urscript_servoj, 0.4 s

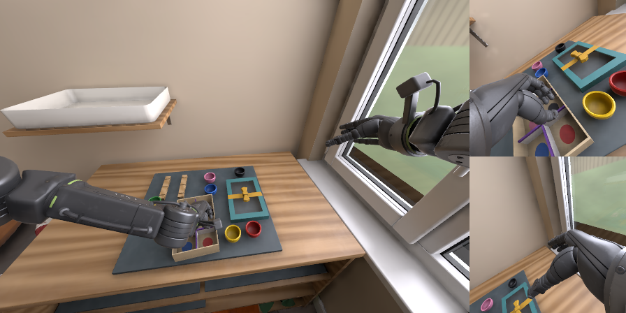R joints 35 106 -1 142 73 -65 129, 427 -290 385, 64 49 -59, 61 -79 0, 81, tips 13 -10 103, 18 89 104, 3 90 105, -11 90 102, -24 88 86. L joints 104 32 -120 131 39 -67 120, 440 35 89, 5 -20 -98, -100 2 -5, 19, tips 12 -24 105, 20 -55 105, 5 -55 105, -9 -34 55, -18 -33 50. Torso joints 607. Base. Camera 139 -13 554, 81 -11 -58, -13 -99 0
servoj([0.6099, 1.8524, -0.0153, 2.4729, 1.2761, -1.1349, 2.2552]) # right
rq_move(0) # right
set_thumb([0.013, -0.010, 0.103]) # right
set_index([0.018, 0.089, 0.104]) # right
set_middle([0.003, 0.090, 0.105]) # right
set_ring([-0.011, 0.090, 0.102]) # right
set_little([-0.024, 0.088, 0.086]) # right
servoj([1.8173, 0.5525, -2.0979, 2.2900, 0.6730, -1.1692, 2.0901]) # left
rq_move(196) # left
set_thumb([0.012, -0.024, 0.105]) # left
set_index([0.020, -0.055, 0.105]) # left
set_middle([0.005, -0.055, 0.105]) # left
set_ring([-0.009, -0.034, 0.055]) # left
set_little([-0.018, -0.033, 0.050]) # left
set_torso([0.607])
set_base([0.000, 0.000, 0.0000])

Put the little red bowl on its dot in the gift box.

servoj([0.6074, 1.8541, -0.0093, 2.4698, 1.2812, -1.1347, 2.2525]) # right
servoj([1.8277, 0.4372, -2.0814, 2.1739, 0.7437, -0.9249, 1.8626]) # left
rq_move(195) # left
set_middle([0.005, -0.056, 0.106]) # left
set_little([-0.018, -0.033, 0.049]) # left
set_torso([0.605])
